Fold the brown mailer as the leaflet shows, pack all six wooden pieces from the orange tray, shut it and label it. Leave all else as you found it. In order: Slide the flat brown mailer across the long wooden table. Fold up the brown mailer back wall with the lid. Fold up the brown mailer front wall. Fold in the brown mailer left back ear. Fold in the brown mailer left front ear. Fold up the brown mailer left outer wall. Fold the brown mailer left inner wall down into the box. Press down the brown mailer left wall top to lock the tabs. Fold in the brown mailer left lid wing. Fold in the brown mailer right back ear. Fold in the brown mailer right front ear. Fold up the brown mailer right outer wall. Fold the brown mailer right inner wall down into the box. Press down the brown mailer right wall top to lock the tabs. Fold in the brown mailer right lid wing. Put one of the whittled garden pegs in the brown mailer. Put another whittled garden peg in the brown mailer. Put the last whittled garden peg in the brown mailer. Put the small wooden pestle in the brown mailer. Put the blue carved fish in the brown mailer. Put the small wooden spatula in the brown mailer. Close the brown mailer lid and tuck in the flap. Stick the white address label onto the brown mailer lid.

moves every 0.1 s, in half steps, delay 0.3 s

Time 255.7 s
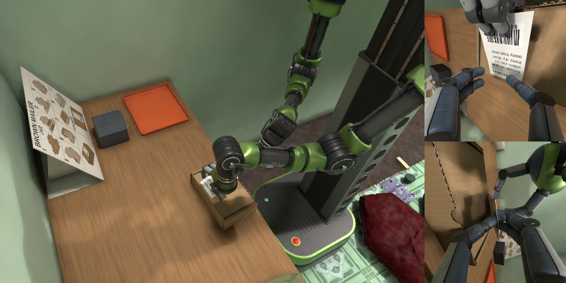C549 R525726420418522447481402489000t500495643i512507646m488507646e602698527 L508727410470583547544556430037t500528645i512474647m488474646e600684411

L503520500
L501520502t500503501
L501518502t500506502
Lt500509503
Lt500511503
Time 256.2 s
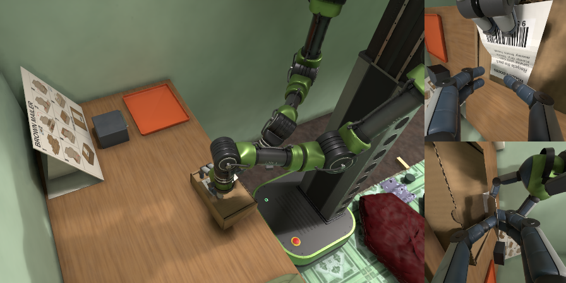C549 R525726420418522447481402489000t500495643i512507646m488507646e602698527 L507730411470583547544556430030t500521643i512474647m488474646e600684411

Lt500514504
Lt500515504
Lt500517504
Rt500506497i500492496m500492496 L502512503t500519504
Rt500501500i500499500m500499500 Lt500520504
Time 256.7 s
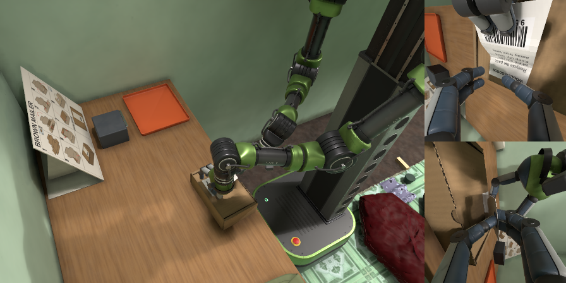C549 R525726420418522447481402489000t500495643i512507646m488507646e602698527 L507731411470583547544556430029t500520643i512474647m488474646e600684411

Rt500499500i500502500m500502500 Lt500521505
Rt500497500i500503500m500503500 Lt500522504
Rt500496500i500504500m500504500 Lt500523504
Ri500503500m500503500 Lt500524504
Rt500497500 Lt500525504
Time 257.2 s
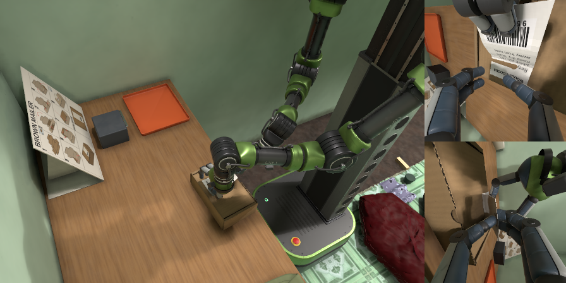C549 R525726420418522447481402489000t500493644i512509646m488509646e602698527 L507730411469583547544556430031t500522644i512474647m488474646e600684411

Lt500526504
Lt500526503
Lt500527503
Lt500527503
Lt500528503
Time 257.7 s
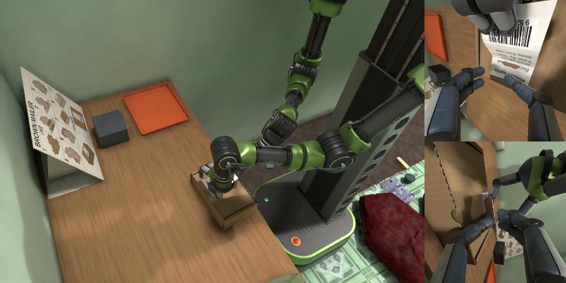C549 R525726420418522447481402489005t500489644i512512646m488512646e602698527 L506730411469583547544556430033t500524645i512474647m488474646e600684411

Lt500529502
Lt500529502
Lt500530502
Lt500530502
Rt500501500 Lt500531502
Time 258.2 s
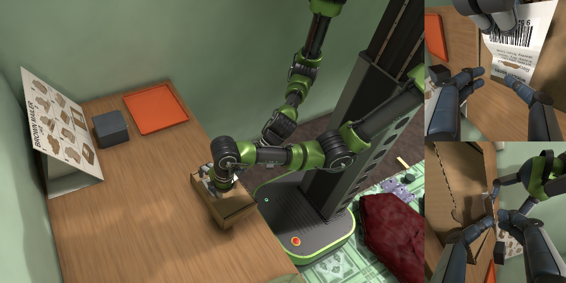C549 R525726421418522447481402489005t500489644i512512646m488512646e602698527 L506730411469583547544556430034t500525645i512474647m488474646e600684411

hold
R499500498 Lt500532501
R498502497
Lt500532501
Lt500532501
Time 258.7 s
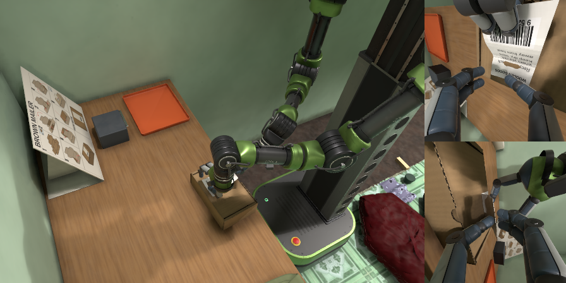C549 R525726421418522447481402489004t500490644i512512646m488512646e602698527 L506729411469583547543556430034t500525645i512474647m488474646e600684411

Lt500532501
R499500498
Lt500533501
R500500500
R508498504500502500500
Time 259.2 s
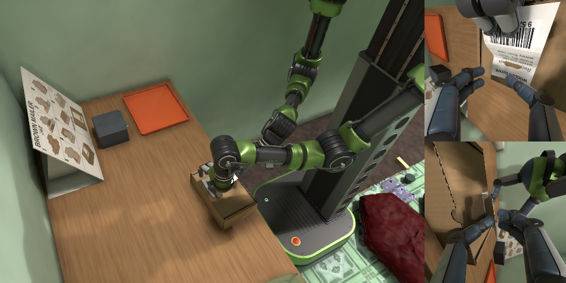C549 R525726420418522447481402489004t500490644i512512646m488512646e602698526 L506729412469583547543556430035t500526645i512474647m488474646e600684411

R517496510
R529496516 Lt500534500
R536496518500500503500t500501499
R546500526501500502500t500505498 L506524495500500497500
R554508532503500498500t500509496
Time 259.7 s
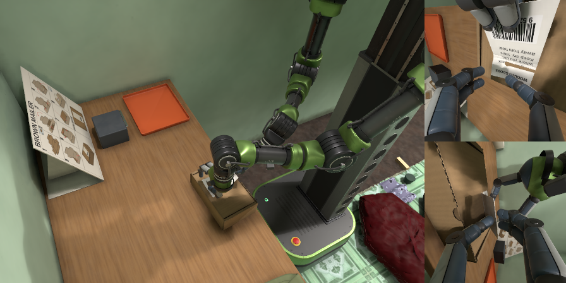C549 R527726422417522448481402489009t500486646i512512646m488512646e602698528 L506729412469583547543556430035t500526645i512474647m488474646e600684411

R554526532509500488500t500512495 L505522496
R541544525513500481500t500511495
R522562513515500474500 Lt500529501
R513568508519500471500t500502499
R508564504517500473500 Lt500527501
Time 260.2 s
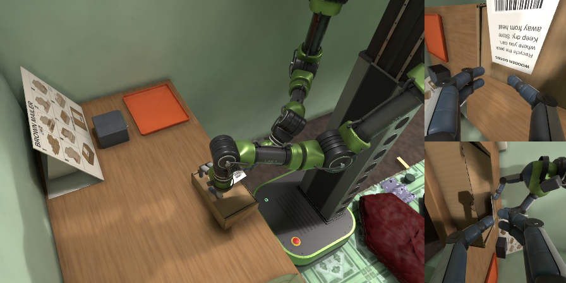C549 R536729427418527449477404486003t500492643i512512646m488512646e604697535 L506729411469583546544556429040t500531645i512474647m488474646e599684411

R503554500515500477500t500499501 Lt500526501
R494540495511500484500t500499501 Lt500525502
R488532491t500500499m500496499 Lt500524502
R486528491t500500499i500494499m500493499 Lt500523502
Rt500500498i500492499m500491499 Lt500522502
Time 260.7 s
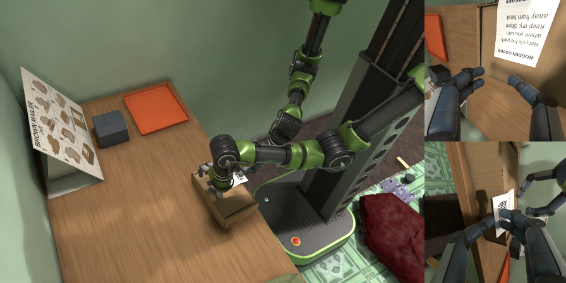C549 R538739428424544452463410478009t500491644i512517647m488517646e603697531 L506729411469583546544555429040t500531645i512474647m488474646e599684411

Rt500499500m500497499 Lt500522502
Rt500496502i500499500m500501501
Ri500502501
Rt500496502i500503501m500503501 Lt500523502
hold
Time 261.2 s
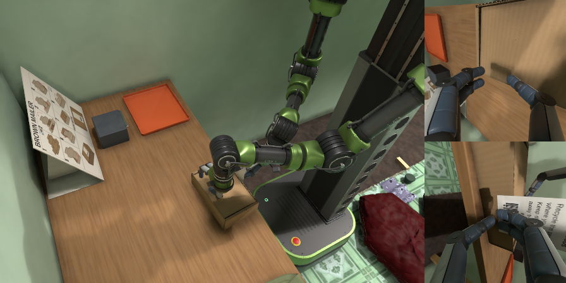C549 R536743427425547453460412475003t500490643i512510646m488510645e602698528 L506729411470583546544555429038t500529646i512474647m488474646e599684411

hold
hold
Ri500503500
Rm500502500
Lt500522502
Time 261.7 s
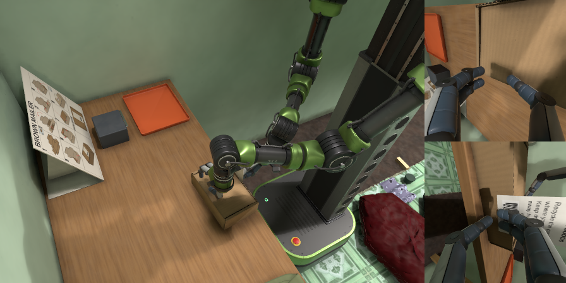C549 R536743427425547453460412475008t500487645i512512646m488512646e602698528 L506729411470583546544555429038t500529646i512474647m488474646e599684411

Ri500503501m500502501 Lt500522503
Lt500516503i500502500m500501500
L506518501t500495501i500505500m500505500
L505506504t500495500
L504492505t500495500i500505500m500505500
Ri500502501 L504474505504502502500t500495500i500505500m500505500
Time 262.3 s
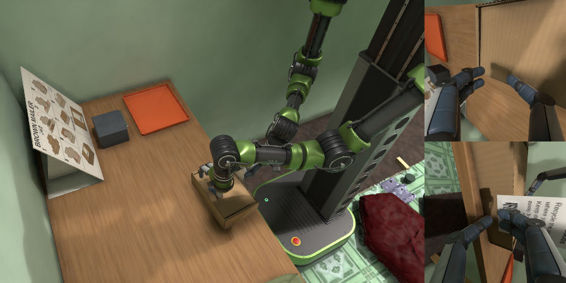C549 R536743427425547453460412475010t500486645i512513646m488513646e602698529 L506729411470583546544555429036t500527646i512475647m488474646e600684411

L518464491508514511500i500505500m500505500
Ri500499500m500499500 L541464478515532524500t500496498i500503499m500503499
L559472466521546532500t500499500i500501500m500501500
L568478460523554538500t500496499i500503499m500503499
Rt500499501 L569480459521556542500t500491497i500507498m500506498
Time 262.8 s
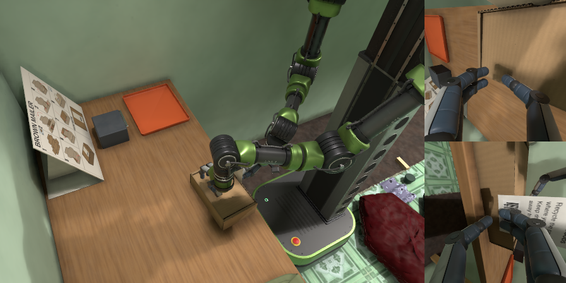C549 R535743427425547453460412475011t500486645i512515647m488514647e602698529 L508726410470582550540558429019t500518645i512482647m488482646e602686410

L569480459516556545500t500487495i500510497m500509497
Rt500499500 L570480461510554550500t500504501i500498501m500499501
Rm500501500 L570478463505552554500t500508503i500495502
R501500502 L565480474498548558500
L558482484495544561500
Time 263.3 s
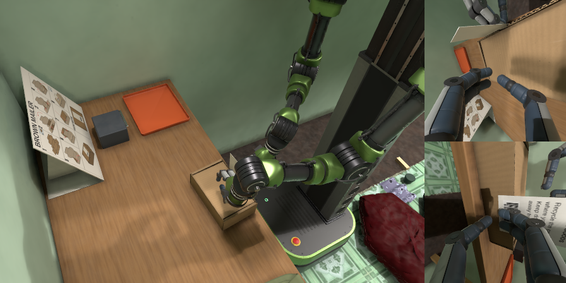C549 R536743427425547453460412475011t500485646i512514647m488513647e603698529 L521721403473565571496573432002t500508642i512490644m488489644e616692406

L551484502491540562500
L543486515487536564500
L537486527483532565500
L535488537479526565500
L534486539474520566500
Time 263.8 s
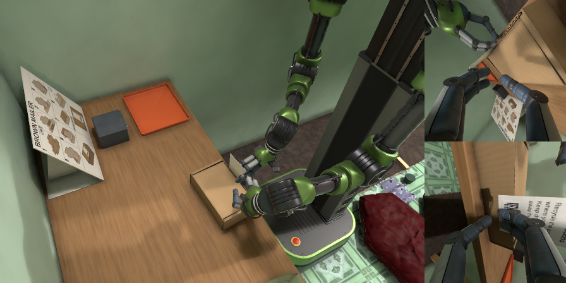C549 R536743427425547453460412475012t500485645i512514647m488514647e603698529 L533717399473555579447560440016t500517645i512484647m488484646e631696408

L536488543473514567500
L528492544477510559500
L516502545481506549500
L506506538488502531500
hold
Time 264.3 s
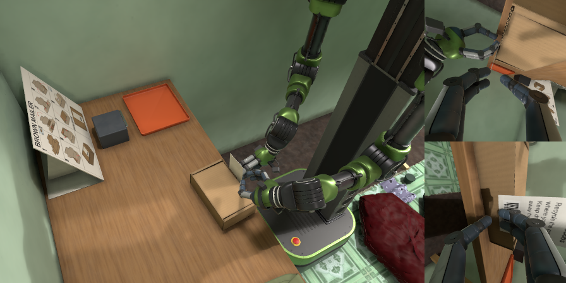C549 R536743427425547453460412475012t500485645i512514647m488514647e602698529 L539715406461553576418519445016t500517645i512484647m488484646e649699419

hold
hold
hold
L493504508500502500500
L485508513
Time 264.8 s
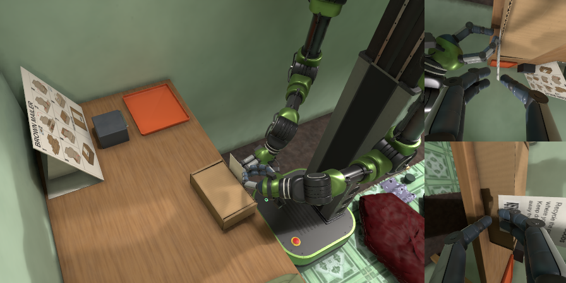C549 R536743427425547453460412475012t500485645i512514647m488514647e602698528 L540715411453550573416500446016t500517645i512484647m488484646e655698423

L479512518
L479514518
L481514521
L484514522
L486514525
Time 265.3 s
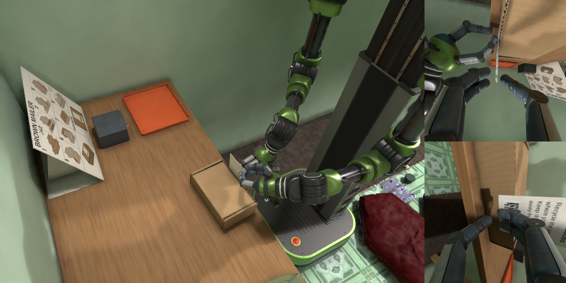C549 R536743427425547453460412475012t500485645i512514647m488514647e602698528 L537717413454550573415500447016t500517645i512484647m488484646e654699422

L488514524
L490510517
hold
hold
hold
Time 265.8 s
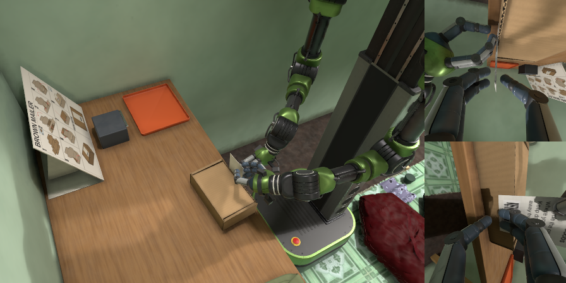C549 R536743427425547453460412475012t500485645i512514647m488514647e602698528 L534720418454550573415500447016t500517645i512484647m488484646e653699421

hold
Lt500496500i500505500m500504500
L503498500500500503500
Lt500496500i500505500m500504500
Lt500496500i500505500m500505500
Lt500496500i500505500
Lt500496500i500505500m500505500
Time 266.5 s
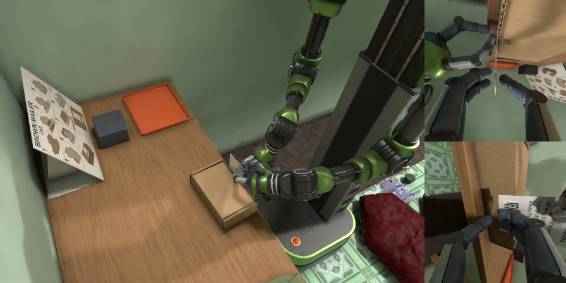C549 R536743427425547453460412475012t500485645i512514647m488514647e602698528 L534720418454550573415500447010t500514645i512487647m488487646e653699421

Lt500496500i500505500m500505500
Lt500496500i500504500m500505500
Lt500499500i500501500m500501500
Lt500497498i500503498m500502498
Lt500494496i500506497m500505497
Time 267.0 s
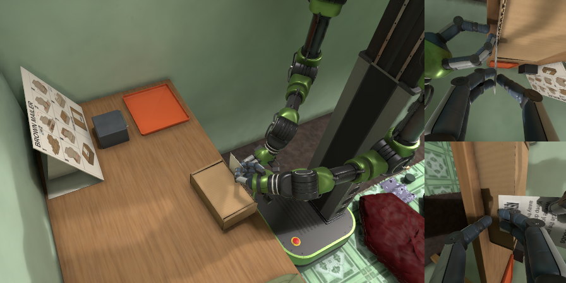C549 R536743427425547453460412475012t500485645i512514647m488514647e602698528 L534720418453550573415499447000t500509645i512493647m488493647e654699421

Lt500492496i500506497m500506497
hold
hold
R513498508
R522498516
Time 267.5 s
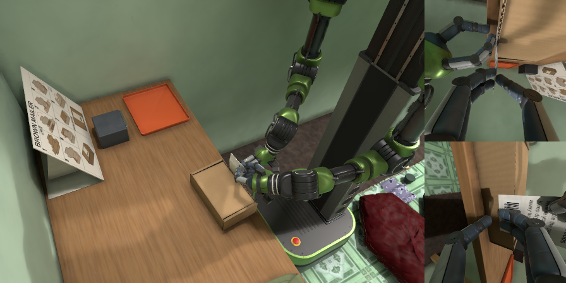C549 R536743427425547453460412475012t500485645i512514647m488514647e602698528 L534720418454550573415499447000t500508645i512494646m488494646e654699421

R530490530
R531476542502500499500
R518454554504500492500 L505496504
R500436557509500486500 L506492505
R480428550515500477500 L509488506
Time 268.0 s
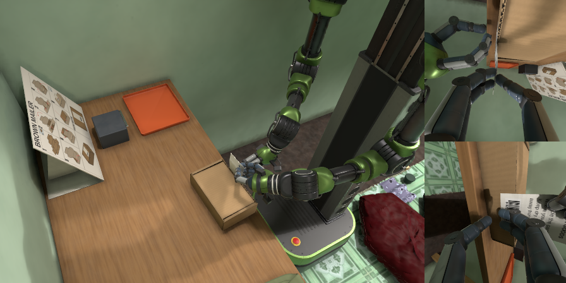C549 R539742429425547453460412475012t500485645i512514647m488514647e604697533 L534720418454550573415499447000t500508644i512494646m488494646e654699421

R470432537521500467500 L508486504
R463436525524500462500 L507482502
R462442516526500461500 L504480502
R471458511519500471500 L504478502
L502478503
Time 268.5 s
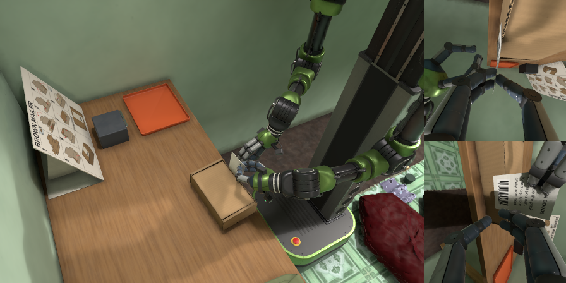C549 R538731439433561458448421468012t500485645i512514647m488514647e605697530 L535719419453550573415499447000t500508644i512494646m488494646e655699422

R495490504505500494500
hold
hold
hold
hold
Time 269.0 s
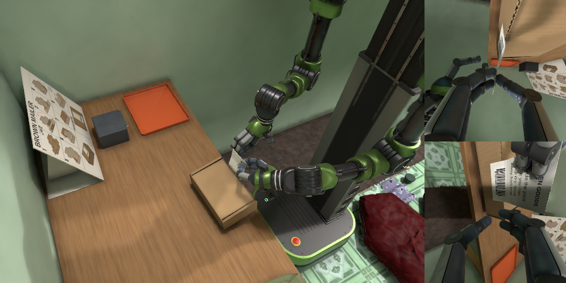C549 R533725441444574464437433461012t500485645i512514647m488514647e601699521 L535715419453550573415499447000t500508644i512494646m488494646e655699422

hold
hold
R505498504 L503498500
hold
hold
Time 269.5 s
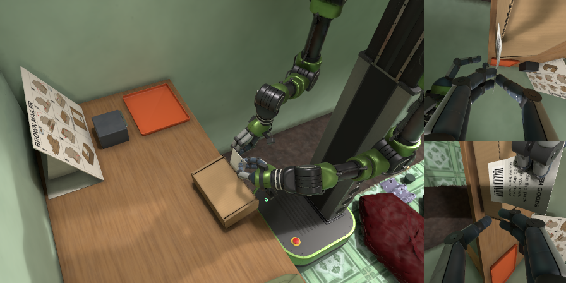C549 R533725441444575465437433460012t500485645i512514647m488514647e601699521 L535715419454550573415499447000t500508644i512494646m488494646e655699422

hold
hold
R471500524498492501500 L500506500
R442500543500482503500 L500512500
R424502541502462503500 L498518501
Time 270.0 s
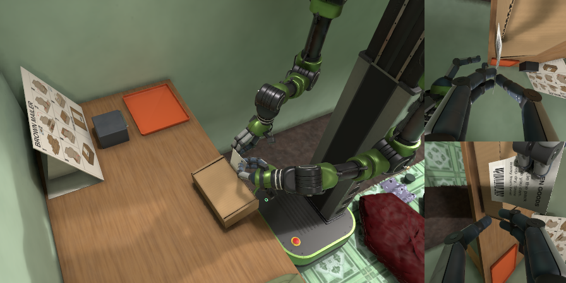C549 R534724441444575465437433460012t500485645i512514647m488514647e601699521 L535715419454550573415499447000t500508644i512494646m488494646e655699422

R425502523505444504500 L498518501
R431502504508430504500 L497518500
R436502495508424504500 L499516498
R440502490510422503500 L499514498
R445500486510422503500 L500510500
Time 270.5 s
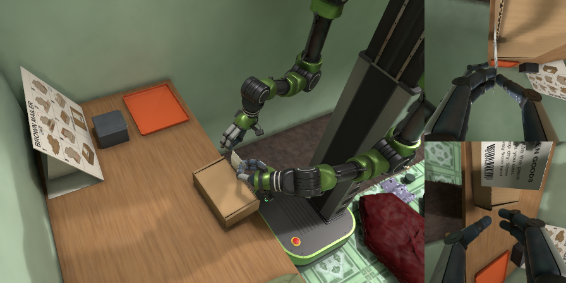C549 R521725446454574452451433444012t500485645i512514647m488514647e599699518 L535718419454550573415499447000t500508644i512494646m488494646e654699421

R452498478511422502500
R459496471510422500500
R469494461510424497500
R477492452510424497500 Lt500494498i500506497
R481492447512424496500
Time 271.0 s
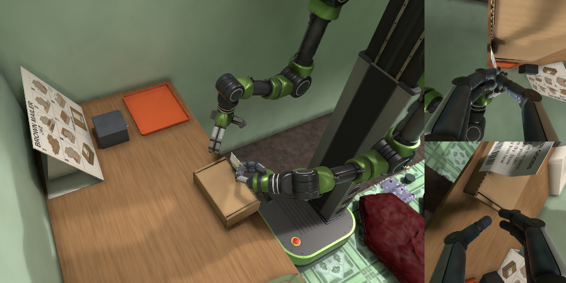C549 R510725443484578439489437423012t500485645i512514647m488514647e586698509 L534720418454550573415499447000t500508644i512494646m488494646e654699421

R486492443512424496500
R491494437509426496500
R501496427508434497500
R515502422506454498500
R526506424503474500500
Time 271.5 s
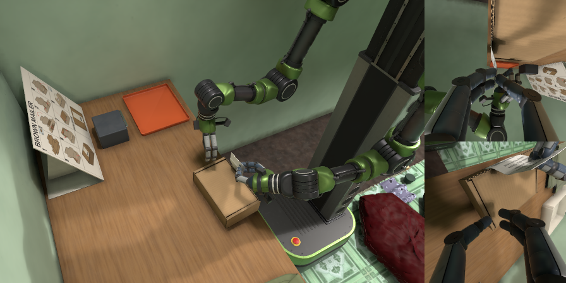C549 R507725432518582446529443423012t500485645i512514647m488514647e570692497 L534720418454550573415499447000t500508645i512494646m488494646e654699421

R527508445
L503498500
hold
hold
hold
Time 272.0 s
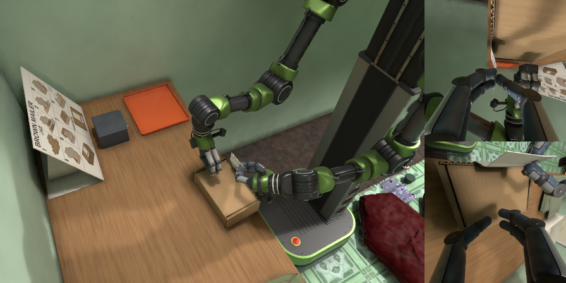C549 R510726419529583453545445430012t500485645i512514647m488514647e565688489 L534720418454550573415499447000t500508645i512494646m488494646e654699421

R508508504499502498500 L505500504
R515516504499504498500 L509500506
R519522506 L513500508
R516522505500504500500 L513500508
R511518504 L512500509
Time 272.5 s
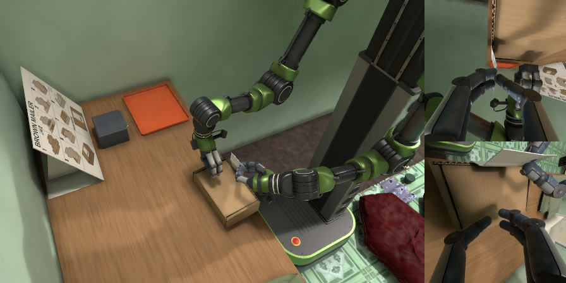C549 R511727419529583452544444430012t500485645i512514647m488514647e566689489 L535720418454550573415499447000t500508645i512494646m488494646e655698422

R507518502 L510500507
R503516500 L509500506
R503514500
R501508502
hold
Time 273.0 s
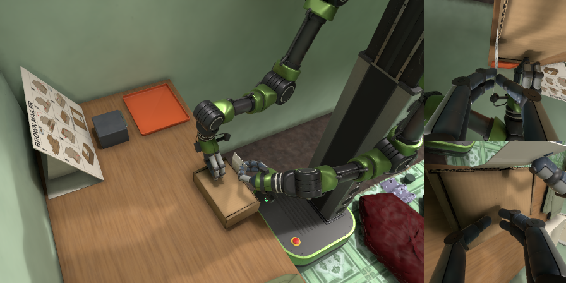C549 R513731420529583452542444429012t500485645i512514647m488514647e568690490 L537720420453550573415499447000t500508645i512495646m488494646e657698423

hold
Rt500497502
Rt500496502
hold
R503504500t500495502
R503508500t500494503
R503510500
R503512498t500493503
Rt500491503
R503510498t500490503
